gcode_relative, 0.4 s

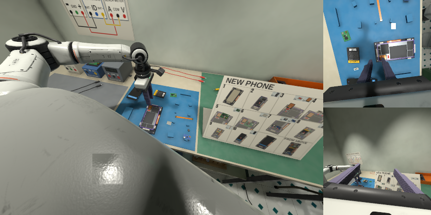R 314 -279 470, 69 72 -7, 67 -67 -31, 128. L 416 325 60, 2 -7 -100, -93 -38 1, 35. Base. Head 35 53. Camera 130 42 521, 49 34 -80, 58 -82 0

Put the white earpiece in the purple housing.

T2 G91 G1 X68.9 Y51.2 Z-1.3 A-11.5 B-5.2 C4.5 S34.7
